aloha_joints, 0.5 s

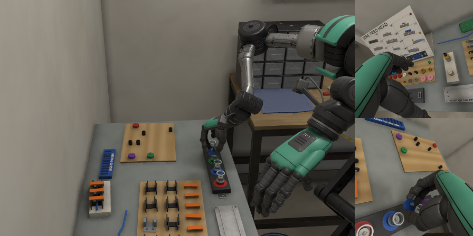R joints 86 69 -102 126 -136 98 -52, 407 -321 90, 1 -1 -100, 39 -92 1, 16, tips 15 30 124, 24 63 126, 6 60 125, -10 41 57, -22 42 51. L joints 67 34 -32 101 42 -103 34, 564 192 322, 0 0 -100, -100 0 0, 96, tips 15 12 123, 21 -106 124, 4 -106 125, -13 -107 122, -28 -104 102. Torso joints 282. Base. Camera 1029 693 827, -39 -79 -47, -90 44 0
[1.161, 0.590, -0.561, 1.764, 0.733, -1.800, 0.590, 1.00, 0.015, 0.012, 0.123, 0.021, -0.106, 0.124, 0.004, -0.106, 0.125, -0.013, -0.107, 0.122, -0.028, -0.104, 0.102, 1.494, 1.211, -1.786, 2.197, -2.369, 1.704, -0.910, 0.17, 0.015, 0.030, 0.124, 0.024, 0.063, 0.126, 0.006, 0.060, 0.125, -0.010, 0.041, 0.057, -0.022, 0.042, 0.051, 0.282, 0.000, 0.000, 0.000]

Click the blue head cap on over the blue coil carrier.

[1.160, 0.591, -0.560, 1.764, 0.734, -1.800, 0.590, 1.00, 0.015, 0.012, 0.123, 0.021, -0.106, 0.124, 0.004, -0.106, 0.125, -0.013, -0.107, 0.122, -0.028, -0.104, 0.102, 1.462, 1.150, -1.793, 2.207, -2.373, 1.734, -0.838, 0.02, 0.017, 0.045, 0.120, 0.022, 0.052, 0.123, 0.006, 0.055, 0.123, -0.010, 0.043, 0.056, -0.021, 0.042, 0.051, 0.282, 0.000, 0.000, 0.000]
